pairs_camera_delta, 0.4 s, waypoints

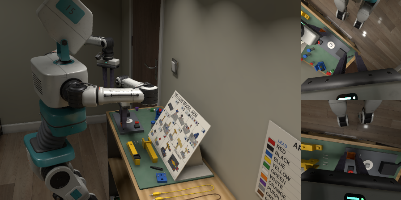R -153 136 1765, -3 92 40, -29 -39 87, 31. L -250 -88 1866, -3 91 41, -91 -19 36, 32. Base. Camera 1706, 3 -91 -40

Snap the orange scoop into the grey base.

R: position x=+0 y=+3 z=+3 rotation rx=+0.0 ry=+0.1 rz=+0.0 grip=-11 | L: position x=+0 y=+0 z=+0 | base forward=+0 left=+0 turn_left=+0.0
